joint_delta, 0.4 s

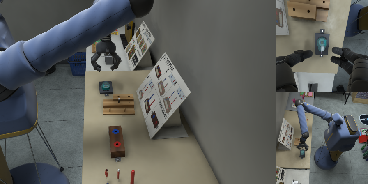R joints 120 9 -104 116 -68 22 31, 567 132 144, 0 1 -100, -98 22 1, 55, tips 0 -39 163, 15 38 165, -15 38 164. Torso joints 550. Base. Camera 254 -1064 797, 34 77 -55, 93 -36 7

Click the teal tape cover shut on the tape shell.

done
